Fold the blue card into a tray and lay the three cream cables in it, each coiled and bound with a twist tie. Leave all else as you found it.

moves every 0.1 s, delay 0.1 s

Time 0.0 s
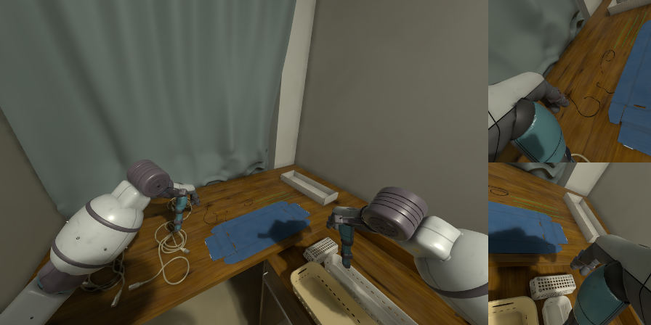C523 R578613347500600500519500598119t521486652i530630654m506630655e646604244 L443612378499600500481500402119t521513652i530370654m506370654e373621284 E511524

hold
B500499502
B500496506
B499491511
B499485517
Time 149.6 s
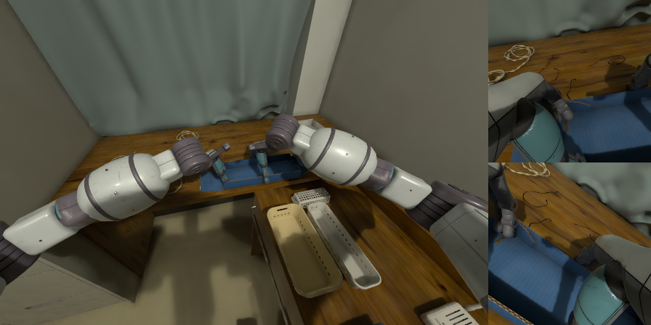C539 R517619384501600493472507596119t520480649i529637651m506629654e623586308 L478620374539592510537495407063t522482653i529402655m506394654e370589282 E491540

Lt500488499i500511499m500515500
L501500502500502500500t501475496i500520497m500519498
L502500502500503500500t502463491i500527494m501520497
L502500503501503500500t502471492i500518496
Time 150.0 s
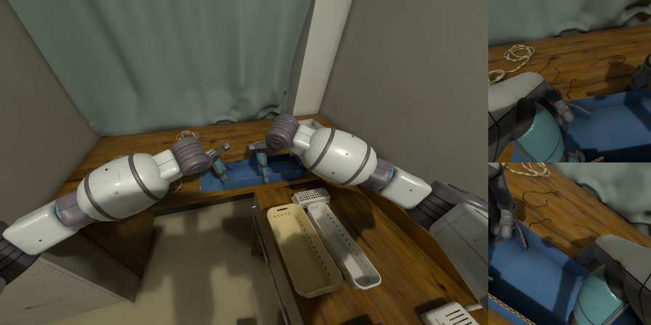C539 R517619384501600494472507596119t520481650i529636651m506629654e623586308 L478620374539592510537495407051t522477653i529407654m506402654e370589282 E491540

L502500502501502500500t501490497i500504499m500503499
L503500502500502500500t499508503i500492502m500497501
L505500502t497528508i501479505m499493503
L507500503500501500500t497535507i501474505m500491503
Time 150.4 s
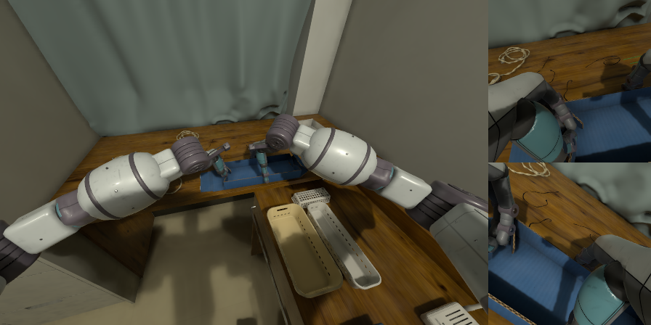C539 R517619384501600493472507596119t520481650i529636651m506629654e623586308 L479620375539592509532495405007t524449647i529426651m506416652e371588282 E491540

L508501503t498531504i501475503m500492502
L508500503t499517501i500487501m500498500
L508500502i500495500m500502500
L507500502500501499500t501508500i501494500m500499500
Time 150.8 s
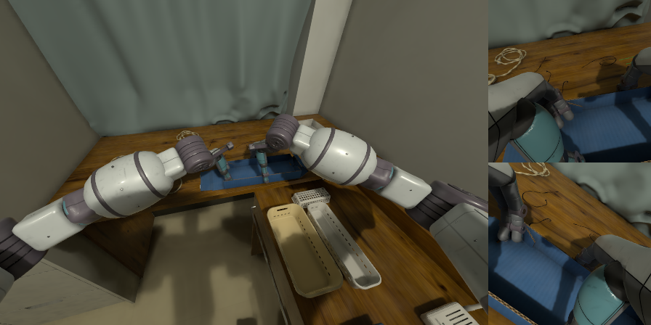C539 R517619384501600493473507596119t521481650i528637651m506629654e623586308 L482620376539592509532495405054t520480653i529403655m506408655e373589284 E491540

L506501502t502511500i501490499m501494500
L505501501t502515500i502487499m501488500
Lt503520499i502483498m502483500
L504501501t503525498i502480498m502479500
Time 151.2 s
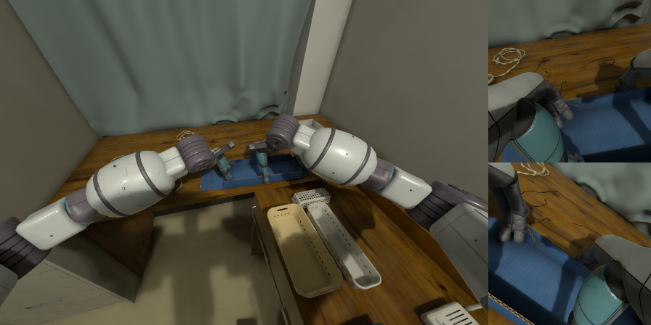C539 R517619384501600493473507596119t521479649i528639650m506629654e623586308 L483620376540591508532495405057t520481653i529400655m505406654e374589284 E491540

Lt504527498i502480498m502478500
Lt504527497i501481498m502479499
Lt504526497m502480499
Lt505526497m502481499
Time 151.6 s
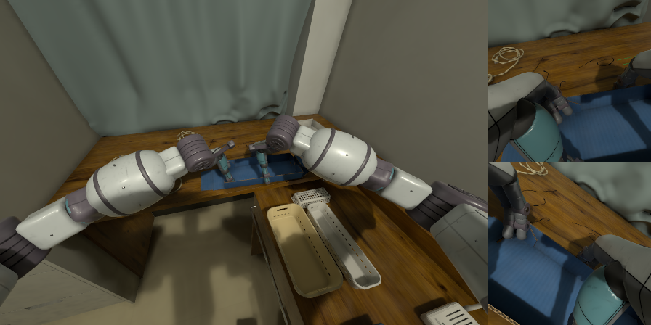C539 R517620384501600494474506596119t521471646i527645647m506630654e623586307 L483620376540591507531494405072t520487653i531391655m506397654e373589284 E491540

L503501502t503508500i499501500m500494500
Lt503492501i499512500m500502500
Lt503477498i499522499m500508499
Lt503471496i500523498m501507499
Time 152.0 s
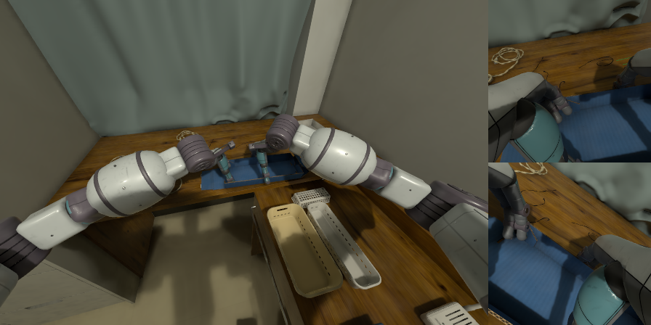C539 R517620384501600493474507596119t522472646i527643648m506630654e623586308 L483620376540591508531494405071t520487654i530393655m505397654e374589284 E491540

Lt501482497i500510499m501502500
Lt500501500i500497501m501497501
Lt499516502i500488501m501493501
Lt499519503i500487501m501492501
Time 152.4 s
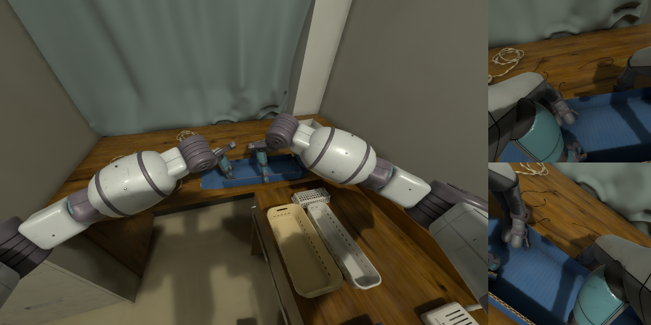C539 R517619384501600493474507596119t522481650i527638650m506630654e622586308 L484620376540591509532495405035t523463651i530411654m505403654e374590285 E491540

Lt500498500i500510499m501514500
L500499501499501502500t501480496i500522497m501519498
L500497501499501503500t503466490i500530494m501522496
L500495501499501503500t502471490i500521494
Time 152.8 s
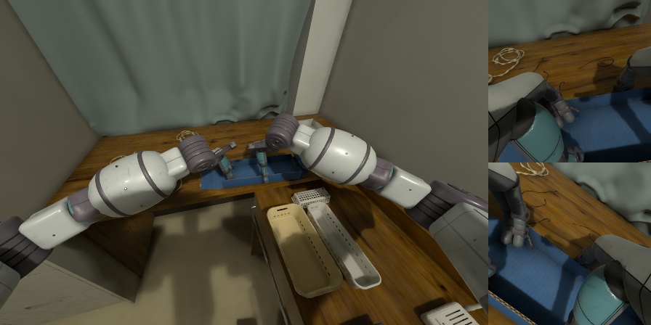C539 R517619384501600493473507596119t522482650i528637650m506629654e622586308 L484620376540591509532495405043t522472653i530409654m506407654e374589285 E491540

L500495501499501503500t501487496i500507498m500503499e500491505
L499495500499501503500t497526508i500482505m499487504
Rt499507502 L497494500499500504500m499484505
L496492499499500506500t498524506m499484504
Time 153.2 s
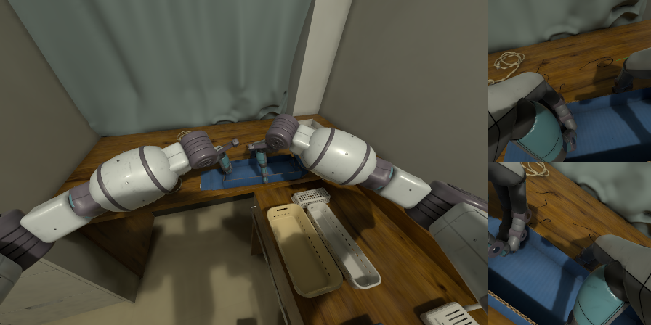C539 R517619384501600493473507596119t522482650i529636651m506629654e622586308 L483618376535593507531495405004t523448647i530427651m506421652e375586287 E491540

L497493500m500491502
Lm500497500
Lm501503499
R500500501500500500500 Lm500505499
